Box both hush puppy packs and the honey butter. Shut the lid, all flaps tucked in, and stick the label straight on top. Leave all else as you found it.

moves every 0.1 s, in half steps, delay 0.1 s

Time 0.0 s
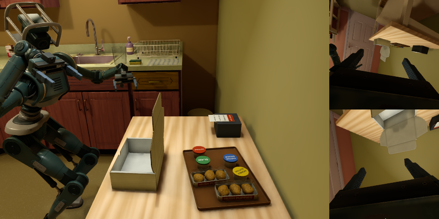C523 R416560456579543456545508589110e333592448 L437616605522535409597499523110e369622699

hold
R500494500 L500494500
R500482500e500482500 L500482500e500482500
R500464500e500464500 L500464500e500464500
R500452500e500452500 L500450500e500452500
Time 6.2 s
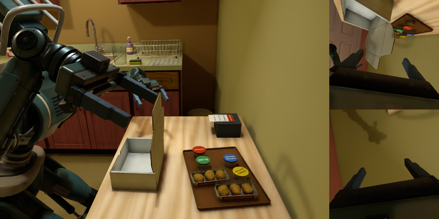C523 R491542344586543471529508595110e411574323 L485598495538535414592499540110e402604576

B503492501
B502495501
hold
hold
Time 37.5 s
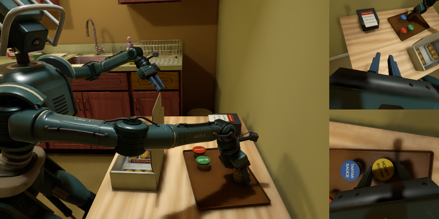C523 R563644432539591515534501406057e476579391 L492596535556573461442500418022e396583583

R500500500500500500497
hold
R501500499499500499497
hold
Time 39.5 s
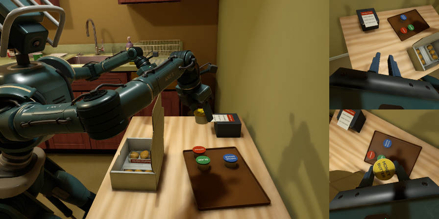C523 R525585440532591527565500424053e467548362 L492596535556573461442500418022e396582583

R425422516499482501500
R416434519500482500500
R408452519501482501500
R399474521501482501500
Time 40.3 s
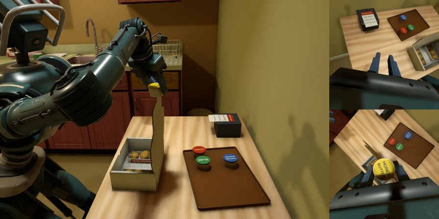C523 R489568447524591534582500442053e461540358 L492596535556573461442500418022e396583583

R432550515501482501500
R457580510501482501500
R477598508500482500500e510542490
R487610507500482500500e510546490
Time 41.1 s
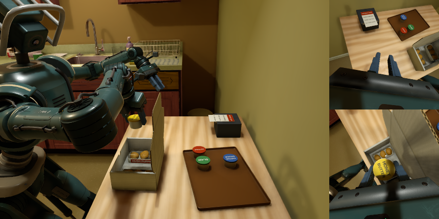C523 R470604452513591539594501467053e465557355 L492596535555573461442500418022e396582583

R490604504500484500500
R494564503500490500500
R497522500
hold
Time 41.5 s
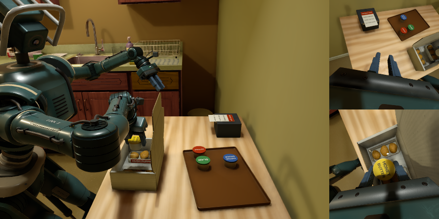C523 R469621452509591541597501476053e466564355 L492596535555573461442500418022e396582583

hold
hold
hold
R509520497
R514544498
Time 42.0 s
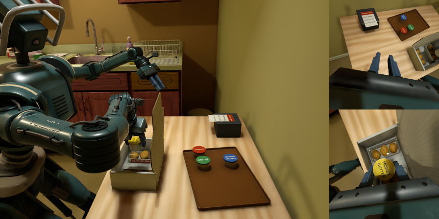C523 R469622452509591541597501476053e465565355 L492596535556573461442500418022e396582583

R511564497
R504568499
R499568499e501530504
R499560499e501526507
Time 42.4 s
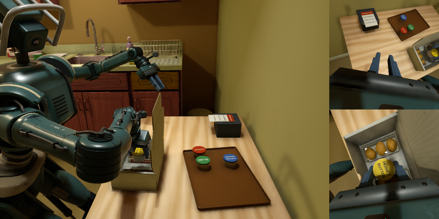C523 R471635452509591541597501476053e466571355 L492596535556573461442500418022e396582583

R500550500e501522504
R500538500
R500520500
hold
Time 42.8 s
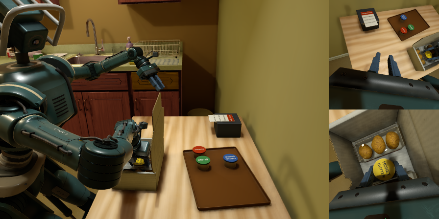C523 R471644452509591541597501476053e466576356 L492596535556573461442500418022e396582583

hold
R500500500500500500511
hold
hold
hold
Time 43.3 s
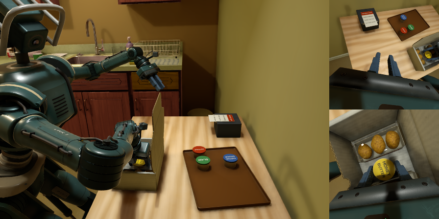C523 R471644452509591541597501476064e466576356 L492596535556573461442500418022e396582583

R500496500
R500474500
R500448500
R497430500
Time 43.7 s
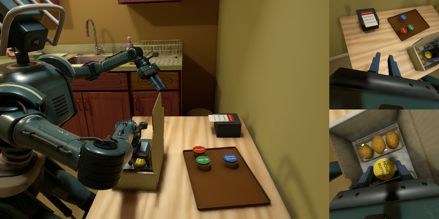C523 R471642452509591541597501476064e466575356 L492596535555573461442500418022e396582583

R492422500
R483418494
R472418485e488452484
R461424471
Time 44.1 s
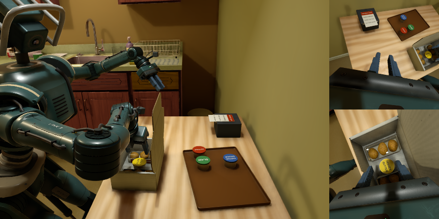C523 R469627451509591541597501476064e465567354 L492596535556573461442500418022e396582583

R457434463
R470460474
hold
hold
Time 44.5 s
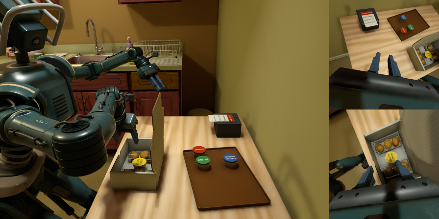C523 R461613445510591541597501476064e460560348 L492596535556573461442500418022e396582583

hold
hold
B496504495
B489511486
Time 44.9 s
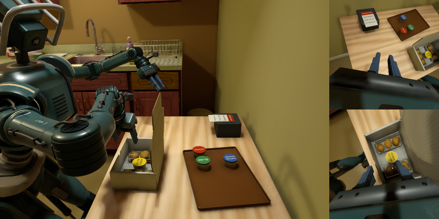C523 R461613445509591541597501475064e459560348 L492596535555573461442500419022e396582583

B481518476
B475525468
B470530462
B466534458
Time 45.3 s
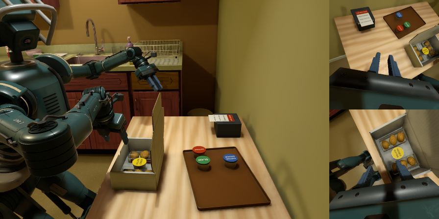C523 R449613446513591540594501467064e439560349 L488596532552573456435500424022e396582589

B465536455
B465535455
B468533458
B472528464
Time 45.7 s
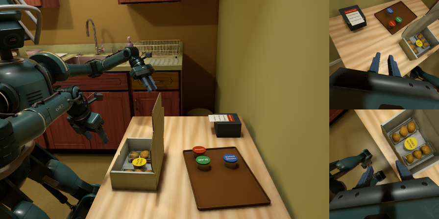C523 R433613449517591538590501456064e416560353 L481596530546573450427500432022e397582595

B477523470
B484516479
B492508489
hold
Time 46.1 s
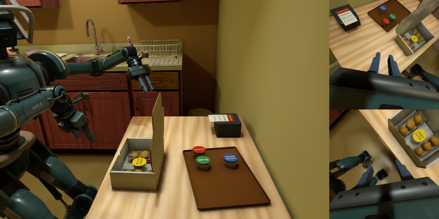C523 R422613452521591536586501449064e395560358 L477596529542573447422500438022e399582601

hold
hold
hold
R504498496500498500460 L500500497500502500500
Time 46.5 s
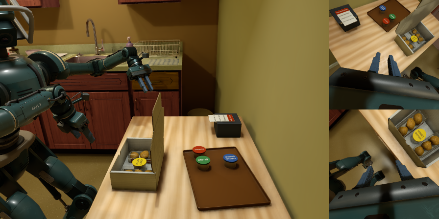C523 R423613451520591536586501449064e394560358 L477596529542573447422500438022e399582601

R529494470504494499460 L505504479500510500500
R555488442509488497464 L508510459500520500500
R567486428510486496500 L509512448500526500500
R569486427510486496500 L510510449501526499500
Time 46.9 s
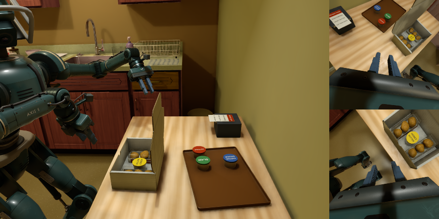C523 R430612443519589541589502455036e388562354 L478597523537573443416500446022e402584599

R570486428510484496500 L510510449501526499500
R570486428510484496500 L510512449500526500500
R570484426510484496500 L510512449500526500500
R570484426510484496500 L511510451500526500500
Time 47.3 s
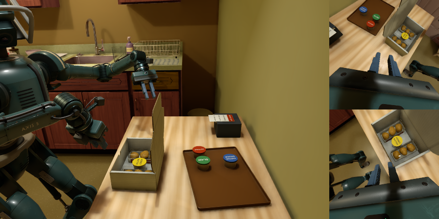C523 R445609429516585550593503465023e381565350 L480599512525573437407500463022e411588591

R570484426510484493500e511502506 L513510452500526500500
R570486428510484493500e518500510 L517510457499526499500
R568486430509486495500 L522508462499526499500
R570486431510486496500 L528506468501526499500
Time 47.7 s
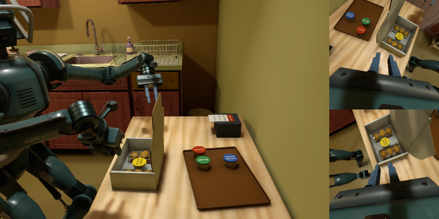C523 R461605411512580559597502477023e384566352 L484602502511573433401500484022e421590579

R575486440510484496500 L533502471501526499500
R581492454510484496500 L536502477500524500500
R583494477509486495500 L537502481500522500500
R584496495507488496500 L537502484500522500500
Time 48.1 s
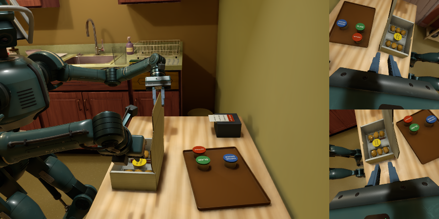C523 R476603402508575566599501487023e394567358 L491602497500573432400500500022e427588570

R561500503506492497500 L526500489501516499500
R528502504 L513500496
R506500500499500499500
hold
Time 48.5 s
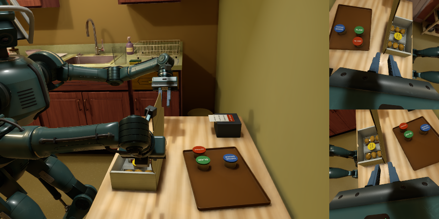C523 R486602402506573569600499492023e408568370 L495602495494574433400501510022e433584561

hold
R501502499
R501504501 L499502499
R501516513499502501500 L495514486
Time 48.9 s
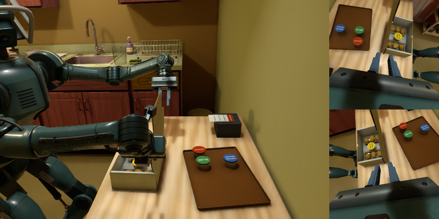C523 R486602402506573568600499492023e408568370 L495602495495574433400501509022e432584562

R501530527499504501497e493504493 L492528474500502503497
R500536533e499508496 L492536469
R503534533500502500497 L495534469
R505532531 L497532470500498500497
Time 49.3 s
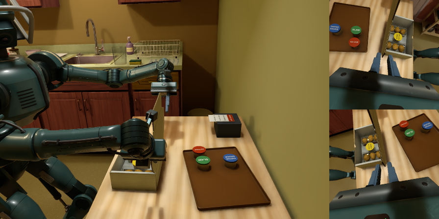C523 R486608407507573568600500490017e407569369 L494608490493574433401500510019e433587560

R504526524500500500497 L498528474
R502518517 L500518483500500500497
R501510510500500500497 L499510490
R500506506 L500506494500500500497
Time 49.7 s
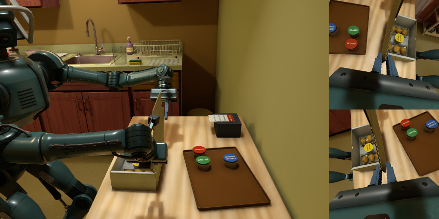C523 R487613412507573568600500490011e408572370 L493613486493574433400500510013e432590557

R500502503500500500497
R500500500 L500500500500500500497
R500500500500500500497
L500500500500500500497
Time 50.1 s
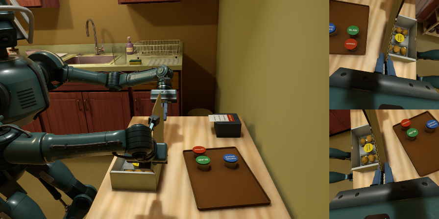C523 R487614413507573568600500490003e408572370 L493613485493574433400500510005e433590557

L500500500
R499500499500504500500 L497500500500496500500
R494500500500518500500 L494500500500482500500
R489500503500532500508 L489500500500468500500e479514545
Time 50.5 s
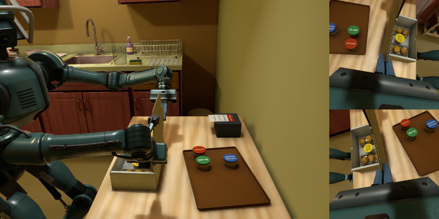C523 R487614413508573567599500488002e408572370 L493613485495574433400500507002e432590557

R484500504500538500500 L486500500500462500508
R484500504500540500500 L486500500500462500500
R486500505500540500500 L486500497500460500500
R487500507500540500500 L487500495500460500500
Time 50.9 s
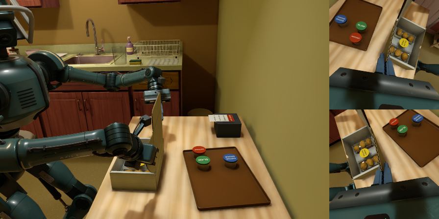C523 R483614414529573562591499458003e395571358 L490613485517573434403501476002e426594568

R488500508500540500500e465478475 L487500495501460501500
R488500508501540501500 L487500495501460501500
R487500510501540501500 L489502494501460501500
R490500510500540500500 L490502493500460500500
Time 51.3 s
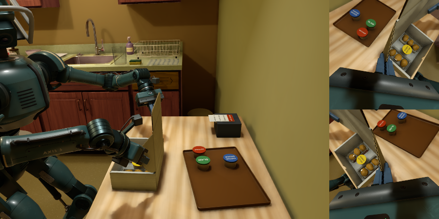C523 R481614415546573551574500433003e388567354 L487613484535573442414501449002e423596572

R491500511500540500500 L490500493501460501500
R491500511501540501500 L489500491501460501500
R491500511500540503500 L490500490501460501500
R493502513500538503500 L490500490500462500500
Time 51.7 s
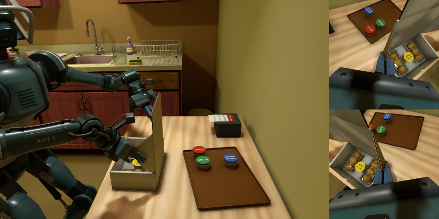C523 R479614417557573537555500416003e387565353 L485613482549573452430501429002e424597571

R494502514500540500500 L492500488500462500500
R494502514500540500500 L493500487500460500500
R497500514501540501500 L493500487500460500500
R498500513501538501500 L493500487500462500500
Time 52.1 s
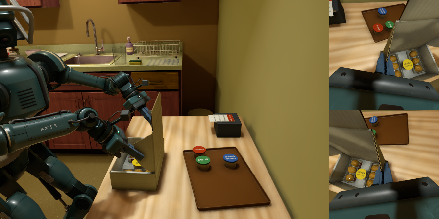C523 R477614420566573517525500403003e391564355 L484613480562573471456501410002e427599563

R500500514501540501500e539496527 L495500486500462500500
R500500514500540500500e543496531 L495500486500462500500
R500500514500540500500e546498537 L498500486500462500500
R500502514500536497500e541500535 L496502487500464497500
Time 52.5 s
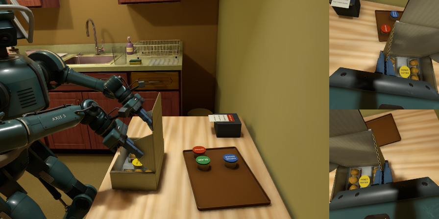C523 R477614423568573500500500400003e397564360 L483613477567573487480501402002e429600554

R493508510499526484500 L489506491499474484500
R484514507498514472500 L483512497497488470500
R480516505497506467500 L480516499497496465500e484522521
R482518504495502466500 L483516502497498465500
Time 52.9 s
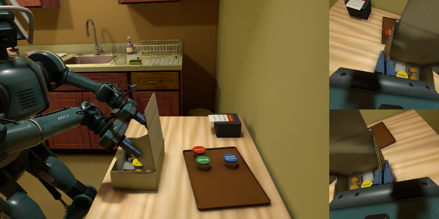C523 R475616425579560487483501401003e402568364 L480615476580560497497499400002e428604549

R483520502495500466500 L486518502497500465500
R482522501495500466500 L483520502497500465500
R484522501497500467500 L486520502497500465500
R487522501495498466500e500538508 L487520501498500463500
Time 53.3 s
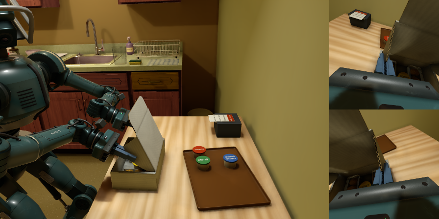C523 R472619425590540486483502401003e401575364 L477618476592540495496497400002e425608553

R487524501494496467500 L489520503500502465500
R489522500494494470500 L490518504501506466500
R492514500495496483500 L494512503502504479500
R497506500497498494500
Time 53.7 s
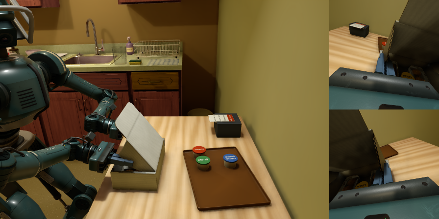C523 R469623425598517488487502401003e400583365 L474623477598516492492497400002e421613556

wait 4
L501498499
hold
hold
R499502501500500500513
hold
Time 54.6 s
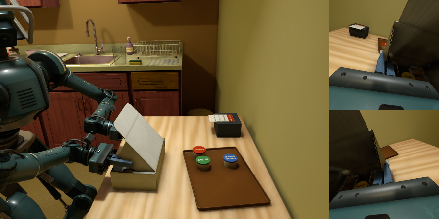C523 R469624425598516488487502401003e400584365 L474623477598516492493498400002e420613556

hold
L500498500
R501498499499500501505 Le506494500
R483496502
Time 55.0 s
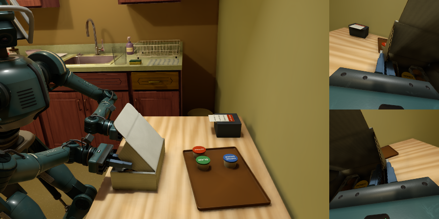C523 R469624425598516488487502401020e400584365 L474622477598516492493498400002e421613556

R453492506500498500536e490500493
R438486504496490504500e477488478
R439482497488480511500e457468458
R458474479483472514500e432444440
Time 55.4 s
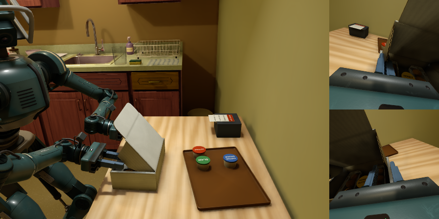C523 R461622426598518490490500400038e397583363 L474622477598516492492498400002e421612556

R476466460481468515500
R489460453480468516500
R494456456480470516500
R501450466480470516500
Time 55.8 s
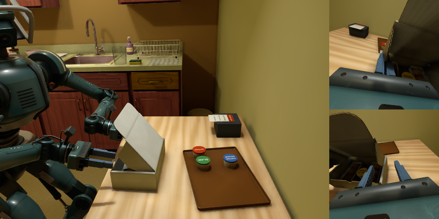C523 R455615418595530510515486402057e373568347 L474622477598516492492498400002e421612556

R509446478483468516500
R517442489484468515500
R521442496484470515500
R521442502483472514500
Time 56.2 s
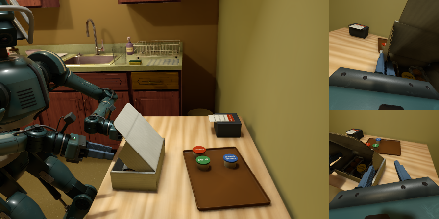C523 R457603414587542526538477411057e361561344 L474622477598516492492498400002e421612556

R521442502483472514500
R523440501481470515500e517460509
R524442502481470515500e524462511
R522446509483468516500e532458514
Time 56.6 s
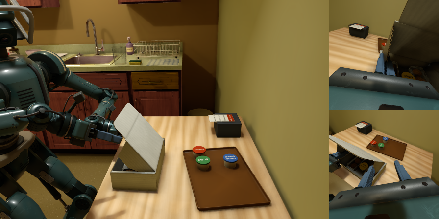C523 R461592414577553535555471422057e362555345 L474622477598516492492498400002e421612556

R521454519483468516500e543458520
R517468533481468515500
R517486547481468515500
R517500558481468515500
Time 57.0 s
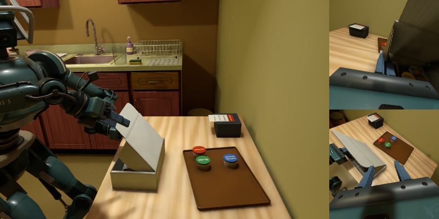C523 R466582417562566543574469441057e371546349 L474622477598516492493498400002e421612556

R514510567483468516500
R514516570483470516500e576468552
R514516570481470515500e575470559
R515516571480470514500
